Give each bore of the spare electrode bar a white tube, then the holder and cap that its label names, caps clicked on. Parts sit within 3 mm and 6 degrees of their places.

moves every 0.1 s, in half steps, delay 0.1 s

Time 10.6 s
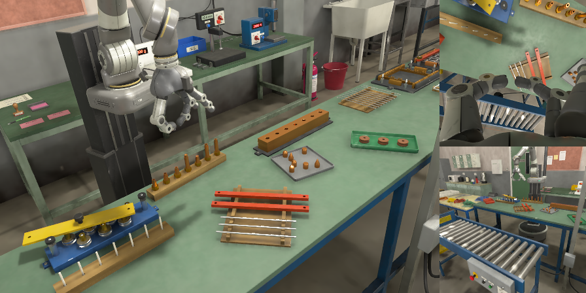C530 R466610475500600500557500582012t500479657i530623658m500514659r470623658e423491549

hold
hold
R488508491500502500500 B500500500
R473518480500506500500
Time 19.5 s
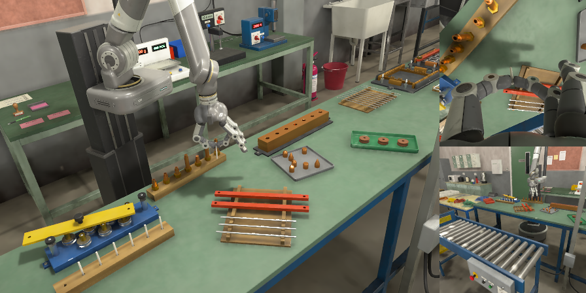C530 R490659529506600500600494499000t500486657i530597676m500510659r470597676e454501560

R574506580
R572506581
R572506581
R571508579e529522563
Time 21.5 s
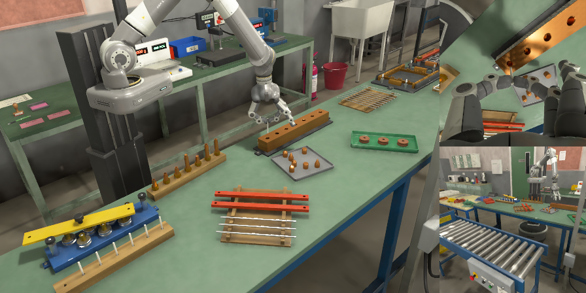C530 R540668584506600500600494499000t500486657i530597676m500510659r470597676e476522601

R496546501
R498542501
R498536501
R500528500
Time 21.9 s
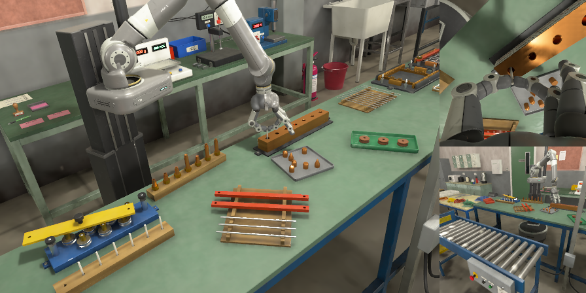C530 R540676584506600500600494499000t500486657i530597676m500510659r470597676e480527599

R500522500
hold
hold
R499500498
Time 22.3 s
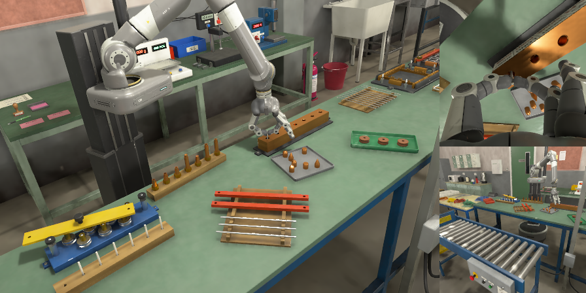C530 R540681584506600500600494499000t500487657i530597676m500510659r470597676e483530599

hold
hold
R500504500
R500506500t500503498i500499500m500494497r500499500
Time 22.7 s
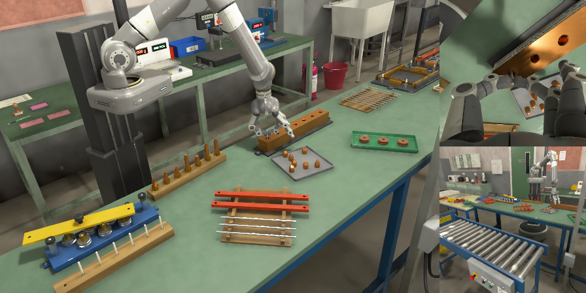C530 R540681584506600500600494499000t500487657i530597676m500510659r470597676e483530599

Rt500501499m500498499
R500500500t500499500i500501500m500501500r500501500
R500492500t500498500i500501500m500502500r500501500
R500486500t500497500m500503500
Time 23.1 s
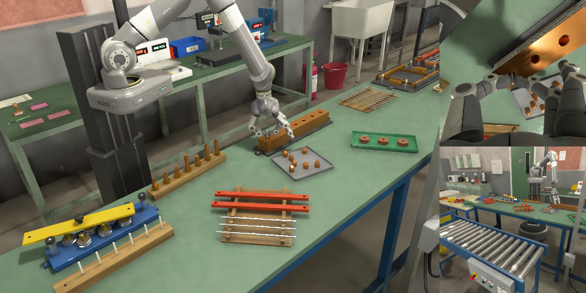C530 R540682584506600500600494499002t500485657i530597676m500511660r470597676e483530599

R500472500501500504500t500497500
R497462500499500508500t500504501i500528481m500496501r500528481
R493470500498500511500m500496501
R488486501500500513500m500495500
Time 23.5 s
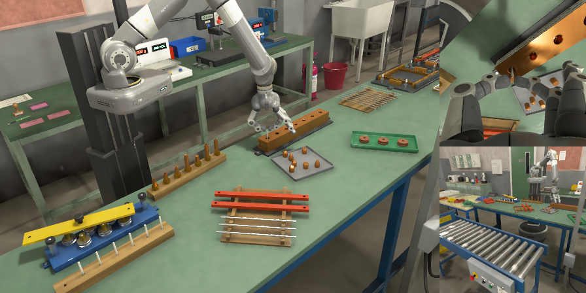C530 R540675584503600500600497499003t500485658i530612668m500511660r470612668e481528600

R493498500t500505500m500496500
R498504497500500503500t500501499i500502498m500498499r500502498
R499512498t500503498i500498502m500494497r500498502
R502518499i500492507r500492507
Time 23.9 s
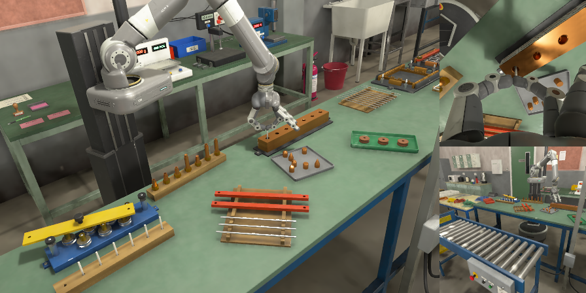C530 R538675584498600500600502499000t500488658i530624657m500508661r470624657e481528601

R503522500t500502499m500496498
R503520500i500494505r500494505
R498518501t500501499m500499500
hold
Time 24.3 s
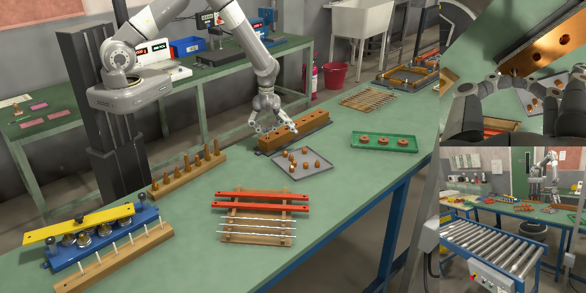C530 R539678584498600500600502499000t500488657i530617664m500506657r470617664e482530601

Rt500501500m500500502
Rt500500501
R496512501
R496504501m500501502
R496496501
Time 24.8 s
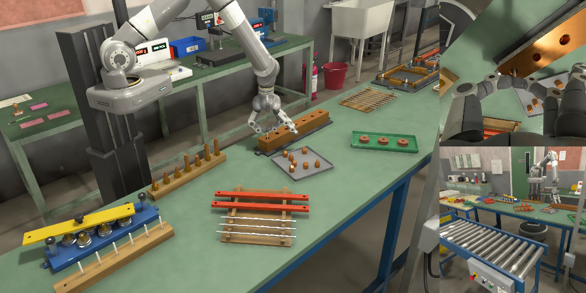C530 R539678584498600500600502499000t500487657i530616664m500506656r470616664e482530601

R496490501t500499500
R497484500m500500501
R497478500t500498500i500502498m500502501r500502498
R496476498t500494500i500506495m500507501r500506495
